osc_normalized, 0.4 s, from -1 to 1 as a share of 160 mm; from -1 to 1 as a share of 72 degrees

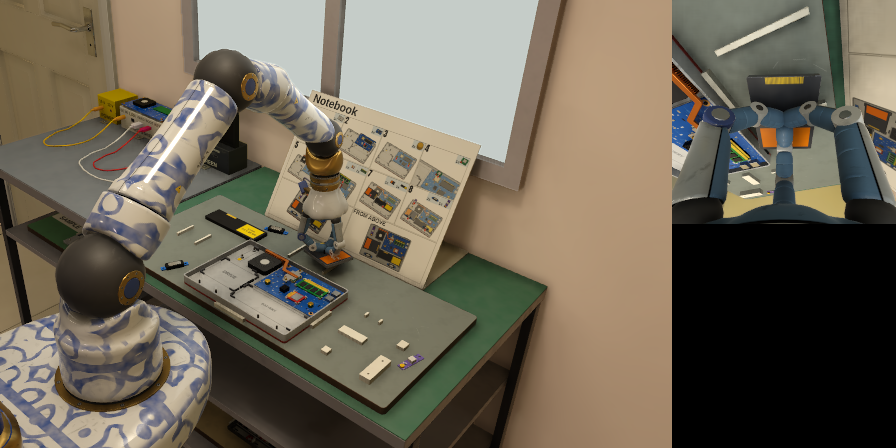R 607 36 46, -1 -11 -99, 63 -77 8, 0, tips 0 -7 132, 6 3 132, -8 6 133. Base. Camera -360 -677 812, 70 50 -50, 61 -79 7

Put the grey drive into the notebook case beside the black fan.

[-0.004, 0.005, 0.023, 0.006, 0.002, 0.018, 1.00, 0.000, 0.000, 0.000, 0.000, 0.000, 0.000, 0.000, 0.000, 0.000, 0.000, 0.000, 0.000]
